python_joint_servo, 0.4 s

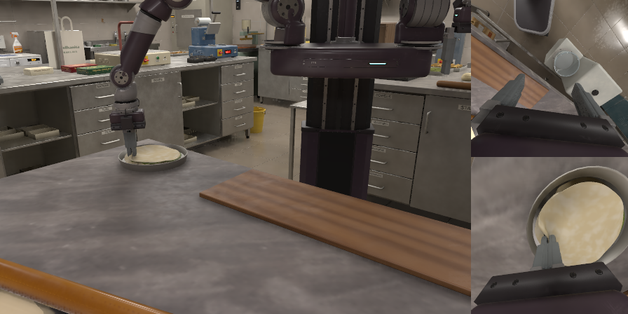R joints 71 60 31 59 0 31 -90, 212 -617 33, -1 3 -100, -33 94 3, 3. L joints 9 9 9 129 0 33 -10, 341 234 302, 0 0 -100, 0 100 0, 94. Torso joints 872. Base. Camera 1292 -108 408, -93 -17 -32, -18 98 -1
right.servo_j([1.232, 1.051, 0.539, 1.038, 0.006, 0.537, -1.574])
right.gripper.move(0.003)
left.servo_j([0.165, 0.151, 0.165, 2.243, 0.002, 0.583, -0.166])
left.gripper.move(0.094)
torso.move(0.872)
base.move(0.000, 0.000, 0.000)

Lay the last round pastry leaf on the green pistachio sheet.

right.servo_j([1.232, 1.052, 0.539, 1.037, 0.005, 0.537, -1.574])
right.gripper.move(0.013)
left.servo_j([0.164, 0.151, 0.165, 2.243, 0.001, 0.583, -0.165])
